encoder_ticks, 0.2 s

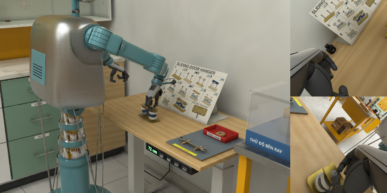R joints 69 14 -91 59 90 -102 -148, 422 -151 68, 0 0 -100, -96 -26 0, 4, tips 18 32 106, 19 58 108, 6 44 74. L joints 55 59 -78 125 29 -59 57, 428 194 142, 0 0 -100, -94 34 0, 27, tips 16 -18 106, 17 -76 107, 6 -44 74. Torso joints 322. Base. Camera -743 -1645 749, 57 76 -31, 80 -60 0
2838,2209,1015,2723,3075,886,366,4,18,32,106,19,58,108,6,44,74,2674,2719,1162,3471,2373,1381,2692,27,16,-18,106,17,-76,107,6,-44,74,322,0,0,2048

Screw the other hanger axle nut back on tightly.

2838,2210,1015,2723,3075,887,366,3,18,31,106,19,54,108,6,43,74,2674,2719,1162,3471,2374,1381,2692,27,16,-18,106,16,-77,108,6,-44,74,322,0,0,2048
